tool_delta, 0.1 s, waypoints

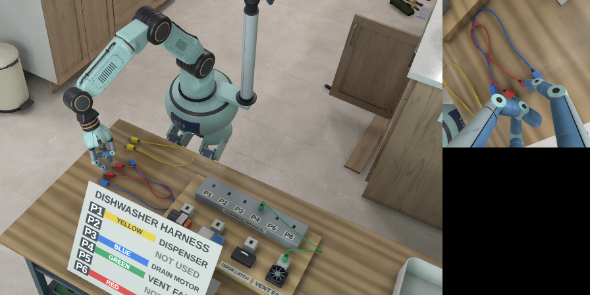R -269 1256 1094, 36 91 -19, -93 37 4, 33, tips 0 28 102, 20 12 147, -20 11 146. Base. Camera 1333, 6 72 69, 100 -9 0

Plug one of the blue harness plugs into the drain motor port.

R489488503480476435499t500500500i499500500m500500500 B500501500
